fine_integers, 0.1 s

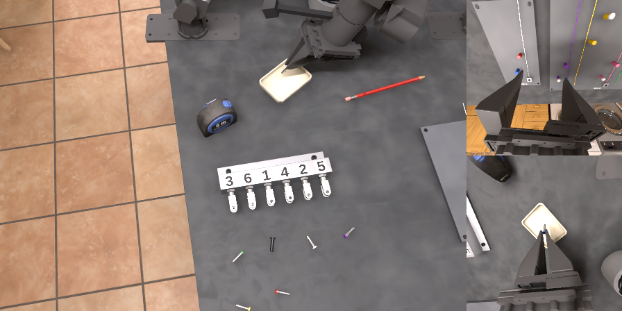R 193 -106 60, 7 -32 -95, -99 -16 -2, 7. L 393 295 112, 3 0 -100, 8 100 0, 75. Camera 638 -209 728, -36 -1 -93, 0 100 -1
19257,-10566,6043,22157,-18975,3859,651,39341,29485,11221,1200,31116,22,7500

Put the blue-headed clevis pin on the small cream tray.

19209,-10685,5977,22129,-18943,3874,0,39342,29481,11221,1202,31116,22,7500
